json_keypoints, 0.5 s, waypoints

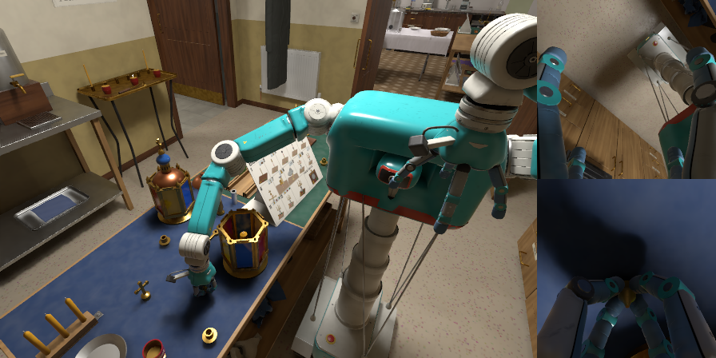R 498 -441 820, 0 -1 -100, -99 -12 0, 9, tips 0 -12 123, 13 0 123, 0 11 123, -10 0 122. L 414 67 1358, 0 0 -100, 0 -100 0, 126, tips 0 73 123, 73 0 123, 0 -73 123, -73 0 123. Base. Camera 839 -11 1645, -70 -39 -60, -49 87 -1
{"right": {"points": [498.6, -439.9, 940.4, 512.8, -439.5, 820.3, 484.1, -443.0, 820.4], "thumb": [0.0, -11.8, 122.7], "index": [12.5, 0.0, 122.5], "middle": [0.0, 10.5, 122.8], "ring": [-10.1, 0.0, 122.4]}, "left": {"points": [414.5, 67.2, 1478.5, 414.2, -6.0, 1358.6, 414.1, 140.1, 1358.4], "thumb": [0.0, 72.7, 123.1], "index": [72.8, 0.0, 123.1], "middle": [0.0, -72.8, 123.1], "ring": [-72.8, 0.0, 123.1]}, "base": [0.0, 0.0, 0.000]}

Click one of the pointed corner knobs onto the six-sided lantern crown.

{"right": {"points": [498.1, -438.9, 1017.3, 507.9, -439.0, 897.3, 488.1, -441.4, 897.3], "thumb": [0.0, 6.2, 112.3], "index": [-11.4, 0.0, 106.5], "middle": [0.0, -13.3, 105.9], "ring": [12.7, 0.0, 106.6]}, "left": {"points": [414.3, 67.2, 1478.6, 413.9, -6.0, 1358.7, 413.9, 140.1, 1358.5]}}
